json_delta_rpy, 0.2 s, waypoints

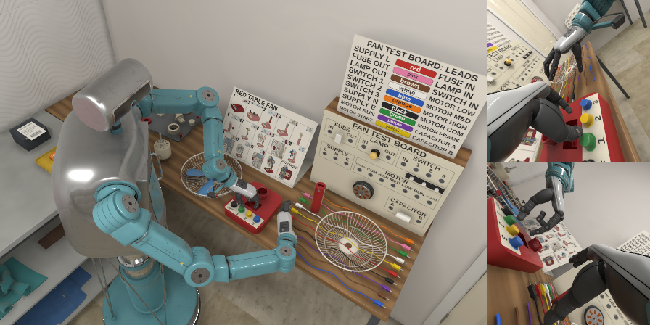R 594 -94 93, 40 59 -70, 1 76 65, 96, tips 15 -12 123, 21 106 124, 4 106 125. L 467 5 78, 17 1 -99, -92 35 -15, 19, tips 15 -23 125, 15 -70 126, 6 -43 74. Base. Camera 265 -932 1281, 13 69 -71, 99 -16 2

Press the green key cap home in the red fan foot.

{"right": {"position": {"x": 0.1, "y": 0.2, "z": -0.2}, "thumb": {"thumb_x": -0.1, "thumb_y": 0.1, "thumb_z": 0.0}, "index": {"index_x": 0.0, "index_y": -0.1, "index_z": 0.0}}, "left": {"position": {"x": -4.4, "y": 5.7, "z": -3.5}, "rotation": {"roll": 0.2, "pitch": 0.2, "yaw": 0.0}, "thumb": {"thumb_x": 0.3, "thumb_y": 0.0, "thumb_z": 0.0}, "index": {"index_x": -0.1, "index_y": 0.3, "index_z": -0.1}, "middle": {"middle_x": 0.0, "middle_y": -0.2, "middle_z": 0.2}}}
